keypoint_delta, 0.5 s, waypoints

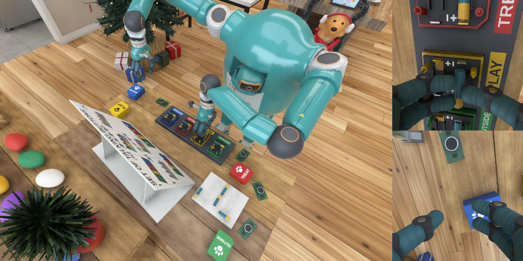R -217 579 733, 0 100 0, -71 0 -70, 32, tips 0 -25 145, 12 24 147, -12 25 147. L 54 664 460, -4 98 -17, 61 16 78, 4, tips 0 12 130, 12 -9 131, -12 -9 131. Base. Camera 711, 3 82 58, 100 -4 0

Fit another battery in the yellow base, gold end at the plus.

R499500500505500503499500497t500500500i500500500m500501500 L498509501498498497503500504t500495497i500504498m500504498 B500499500
